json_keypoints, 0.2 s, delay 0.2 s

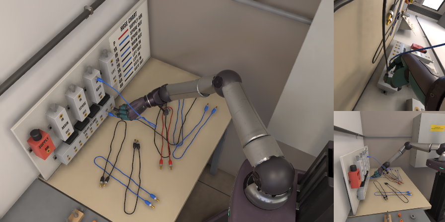R 691 -303 62, 92 -13 -38, 14 99 0, 9, tips 16 30 124, 15 64 126, 6 44 74, -10 40 66, -22 39 59. Base. Camera 245 507 1280, 16 -57 -80, -96 -27 0
{"arm": {"points": [580.8, -286.9, 107.3, 688.9, -316.6, 62.3, 692.9, -288.4, 62.3], "thumb": [15.6, 30.2, 124.2], "index": [15.4, 63.8, 125.8], "middle": [6.4, 43.7, 74.0], "ring": [-9.5, 40.1, 65.6], "little": [-21.6, 39.3, 59.2]}, "base": [0.0, 0.0, 0.000]}

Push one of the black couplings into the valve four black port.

{"arm": {"points": [580.8, -286.8, 107.3, 689.5, -312.6, 62.3, 692.4, -292.4, 62.3], "thumb": [14.9, 36.9, 124.2], "index": [16.5, 52.7, 125.0], "middle": [6.4, 43.7, 73.6], "ring": [-9.6, 40.1, 65.3], "little": [-21.4, 39.4, 59.3]}, "base": [0.2, 0.0, 0.000]}
